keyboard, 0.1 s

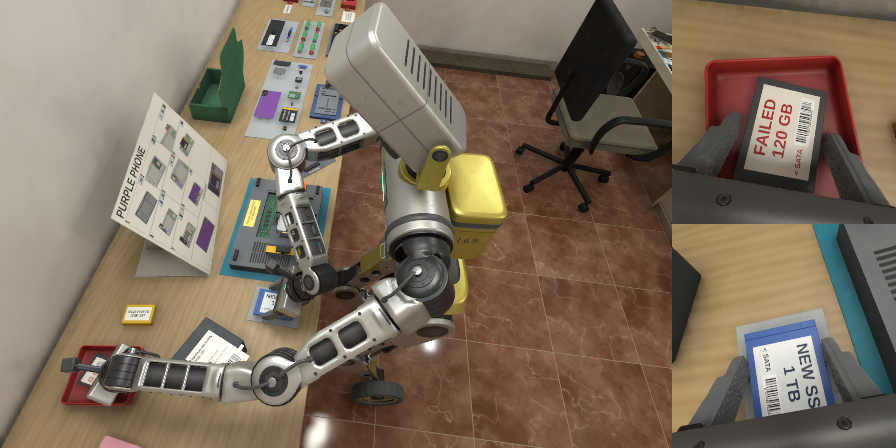R -108 925 407, -58 81 10, 15 -1 99, 69. L -454 934 226, -56 81 17, 30 0 95, 79. Base. Camera 951, 5 82 58, 100 -6 0

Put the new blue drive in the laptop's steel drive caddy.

R> r2 x6
